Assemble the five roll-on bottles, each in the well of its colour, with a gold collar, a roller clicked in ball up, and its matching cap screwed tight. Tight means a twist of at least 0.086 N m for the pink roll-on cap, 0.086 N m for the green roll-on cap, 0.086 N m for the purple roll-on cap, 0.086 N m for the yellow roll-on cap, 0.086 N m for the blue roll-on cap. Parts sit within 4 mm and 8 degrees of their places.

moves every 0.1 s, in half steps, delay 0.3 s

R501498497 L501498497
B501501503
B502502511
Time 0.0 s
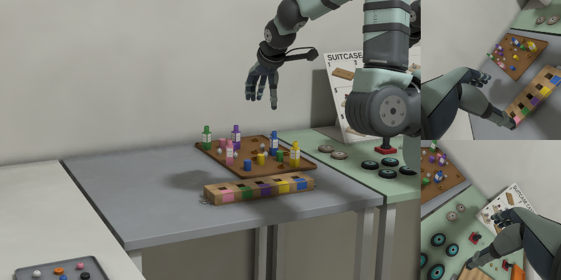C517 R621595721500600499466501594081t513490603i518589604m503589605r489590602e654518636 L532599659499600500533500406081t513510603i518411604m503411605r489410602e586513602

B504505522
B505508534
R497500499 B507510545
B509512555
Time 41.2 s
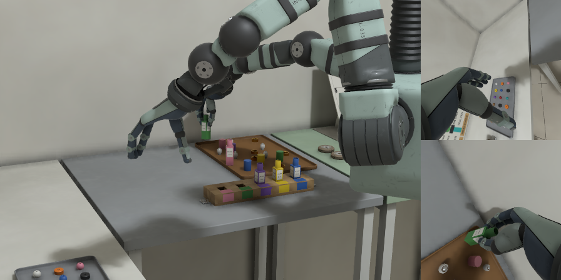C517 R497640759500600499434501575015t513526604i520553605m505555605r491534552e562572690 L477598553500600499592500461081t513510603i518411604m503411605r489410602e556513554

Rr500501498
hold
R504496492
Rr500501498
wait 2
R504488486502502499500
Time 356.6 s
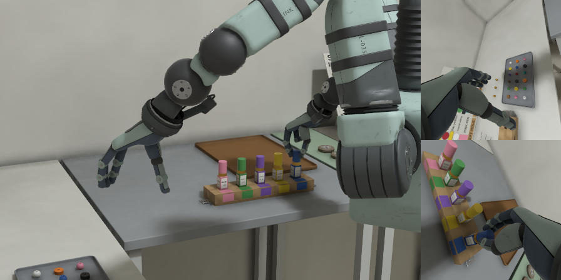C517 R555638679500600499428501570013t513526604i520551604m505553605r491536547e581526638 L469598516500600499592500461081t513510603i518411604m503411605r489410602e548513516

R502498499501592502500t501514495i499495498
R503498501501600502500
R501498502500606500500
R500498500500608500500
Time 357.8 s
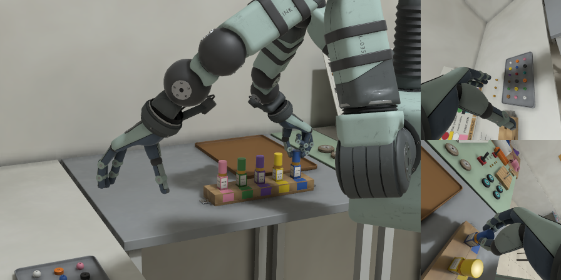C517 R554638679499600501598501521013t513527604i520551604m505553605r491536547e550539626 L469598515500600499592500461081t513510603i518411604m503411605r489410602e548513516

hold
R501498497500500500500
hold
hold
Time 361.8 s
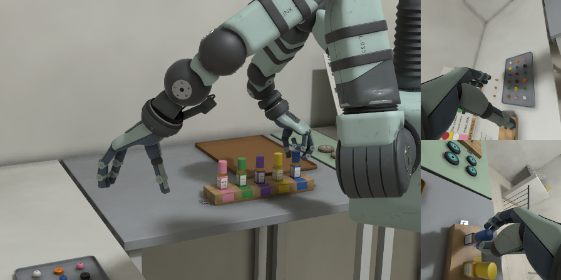C517 R555639679500600500597500474026t512519605i520558605m505559605r491534555e554543637 L469598516500600499592500461081t513510603i518411604m503411605r489410602e548513516

R501500502500502500500t500506500i500496500m500495500
R502500499500504500500t500506500m500492500
Rt500506500i500495500m501495500
R501498497t500506500i500495500m501495500
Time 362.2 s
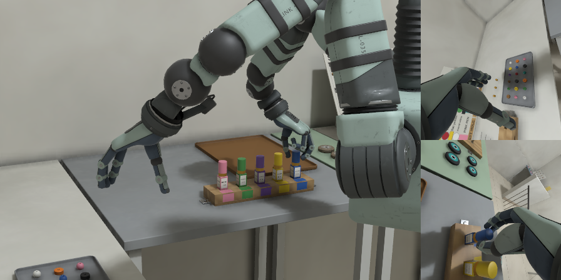C517 R554639679500600500597500474025t512521605i520558605m505558605r491534555e554543637 L469598516500600499592500461081t513510603i518411604m503411605r489410602e548513516

Rt500501500i500495500m501500500
R501498497500502500500t501513495i499495498m499494497r500500499
R502500499500516500500t503525490i498490496m499489495r500500497
R502500499500530500500t503524490i498491496
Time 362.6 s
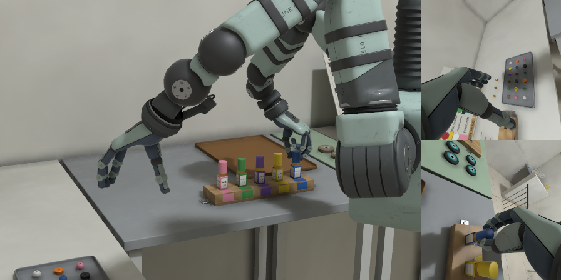C517 R554639679500600500596500473016t512525605i520553606m506553606r491534555e554543637 L469598516500600499592500461081t513510603i518411604m503411605r489410602e548513516

R502498499501538502500t503522492
R503498497501540502500t504522491i498490496m499489495r500500498
R503498497500540500500t506526489i498488496m499486494r500500498
R501498496500540500500t508529487i498487496m499485493r500500498
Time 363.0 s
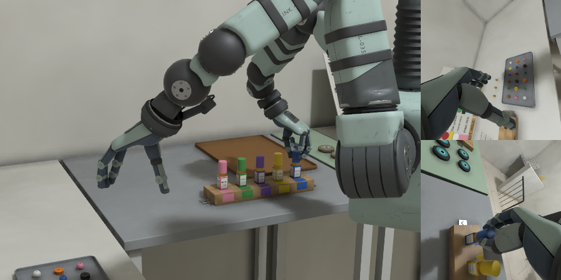C517 R554639679500600500591500459013t511527604i520553605m505553605r491534553e556544640 L469598516500600499592500461081t513510603i518411604m503411605r489410602e548513516

R501498496500540500500t509531485i498486495m500483492r500500498
R501498496500538500500t511531485i498487495r500501498
R501498496500540500500t511529486m500485492r500501498
R501498496500540500500t511528487i497489495r500501498
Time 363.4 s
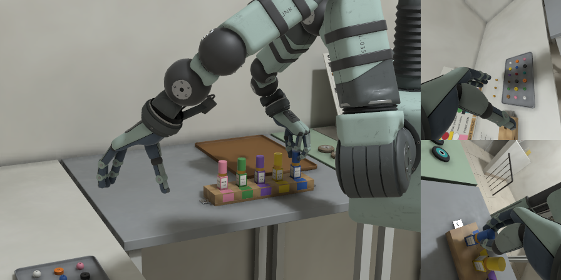C517 R554639679500600500576500435012t508527604i520551605m504553605r491534551e561546646 L469598516500600499592500461081t513510603i518411604m503411605r489410602e548513516

R499498496500540500500t512526489i497490496m497485493r500501498
R499498496501536502500t513524489i497491496m498486493
R499498496501524502500t514524490r500501499
Rt515523490i498491497m500487494
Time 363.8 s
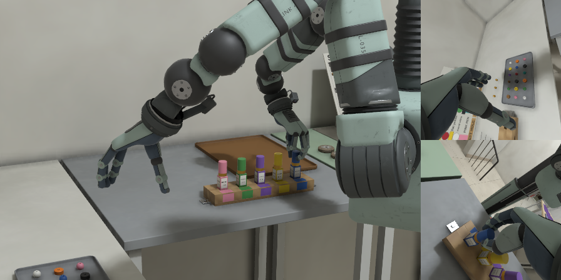C517 R554639679500600500555500416011t506528604i520550605m507553605r491535548e568548652 L469598516500600499592500461081t513510603i518411604m503411605r489410602e548513516

hold
Rt516524490
Rt509518493i498490496m499492496
R504498499500502500500t502506499i499496499m500499500
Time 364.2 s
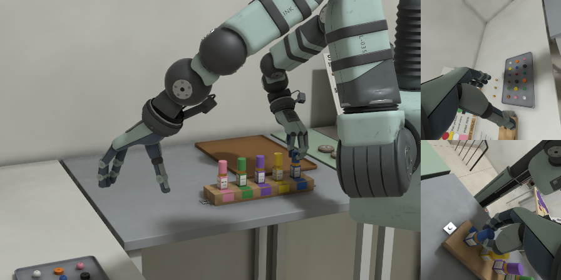C517 R554639679500600500543500410012t508528604i520552605m506551605r491536547e573549656 L469598516500600499592500461081t513510603i518411604m503411605r489410602e548513516

R504498499500504500500t496497500i499497499m501508503
Ri499497499
Rt498497500i499498499m501508502
R504498499t499498500i500499499
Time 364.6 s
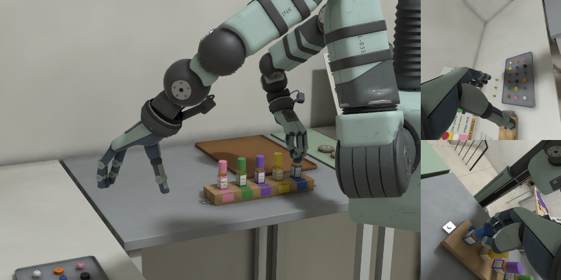C517 R554639679500600500542500409008t512529604i521556606m505545602r491536547e573549656 L469598516500600499592500461081t513510603i518411604m503411605r489410602e548513516

R504494499t500497500i500502500m500504501
R504480499t501493500i500506500m500506501r500499502
R501462497t503493500i499506500r500499504
R501434497t503496500i499503500r500499504
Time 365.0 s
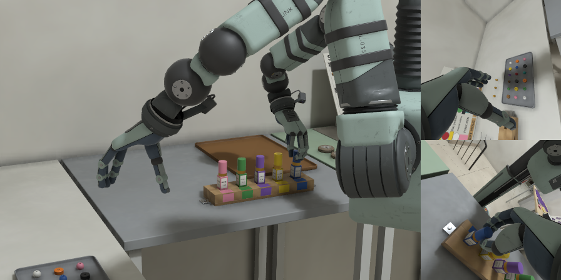C517 R554639679500600500541500409016t509525604i521555605m506553604r491536547e573550656 L469598516500600499592500461081t513510603i518411604m503411605r489410602e548513516

R501410496i499500500m499501500r500499505
R501404496i500498500r500499504
R501414496r500499504
R501438497
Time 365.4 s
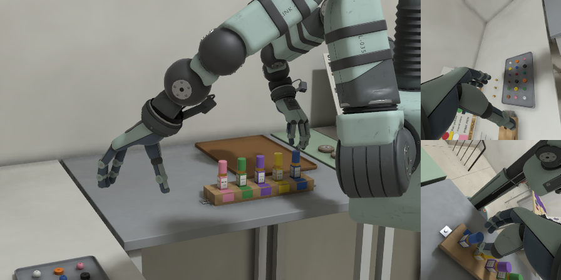C517 R554629679500600500541500409028t511519604i520560605m506558605r491535551e574545653 L469598516500600499592500461081t513510603i518411604m503411605r489410602e548513516

R502460499
R502482499
hold
hold
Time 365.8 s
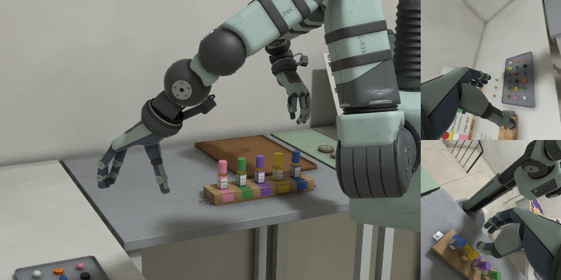C517 R554613679500600500541500409027t512519604i520558605m505558605r491534555e572537645 L469598515500600499592500461081t513510603i518411604m503411605r489410602e548513516

hold
hold
hold
hold
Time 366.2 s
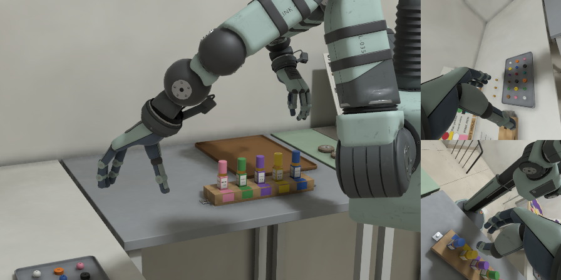C517 R554612679500600500541500409027t512519604i520558605m505558605r491534555e571536644 L469598516500600499592500461081t513510603i518411604m503411605r489410602e548513516

hold
hold
hold
hold
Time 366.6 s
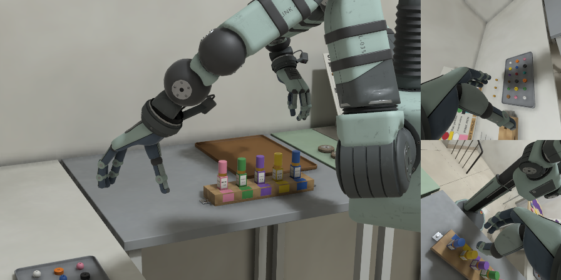C517 R554612679500600500541500409027t512519604i520558605m505558605r491534555e571536644 L469598516500600499592500461081t513510603i518411604m503411605r489410602e548513516

done
